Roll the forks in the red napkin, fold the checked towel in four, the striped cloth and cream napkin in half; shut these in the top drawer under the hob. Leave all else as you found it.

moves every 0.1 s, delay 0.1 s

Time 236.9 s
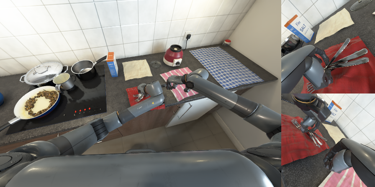C555 R553636357494600506426491567000t516543623i524553625m506552625r487551621e618579262 L506651352500600500558500418001t517466607i525441609m506455563r486457556e450611276 E498555

hold
hold
hold
hold
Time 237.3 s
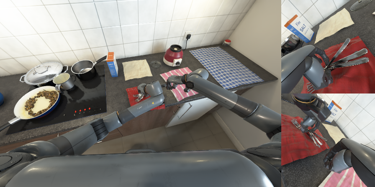C555 R553636357494600506426491567000t516543623i524553625m506552625r487551621e618579262 L506651352500600500558500418001t517466607i525441609m506455563r486457556e450611276 E498555

hold
hold
hold
L500498500
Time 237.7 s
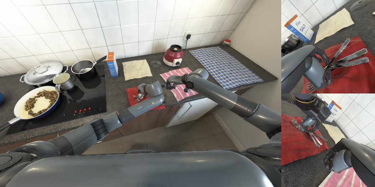C555 R553636357494600506426491567000t516543623i524553625m506552625r487551621e618579262 L506651352500600500558500418001t517466607i525441609m506455563r486457556e450611276 E498555

L500495500
L500494499
L500494499
L500495500t500497500i500502500
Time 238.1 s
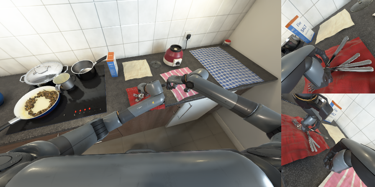C555 R553636357494600506426491567000t516543623i524553625m506552625r487551621e618579262 L506649352500600500558500418000t518464606i525444607m506455563r486457556e450611276 E498555

L500495500t500499500i500500501m500500501r500500501
L500495500t499500501m500500503r500501502
L500494500i500501500m500501504r500501503
L500494500t500499500r500501503
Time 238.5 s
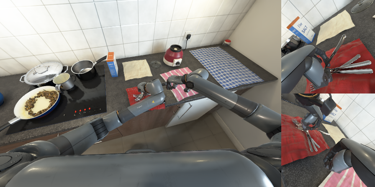C555 R553636357494600506426491567000t516543623i524553625m506552625r487551621e618579262 L506647352500600500558500418000t518463607i525444608m506455565r487458558e450611277 E498555

L500495500m500500502
Li500501500
Lm500500501r500500501
Li500501500
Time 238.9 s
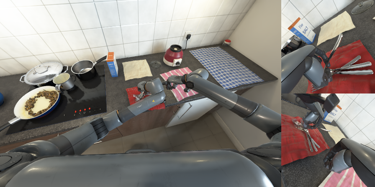C555 R553636357494600506426491567000t516543623i524553625m506552625r487551621e618579262 L506646352500600500558500418000t518462607i525445608m506456568r487459560e450610277 E498555

Lt500499500
L500499499m500500501
L502500497500503500500i500501500
L503500495500506500500
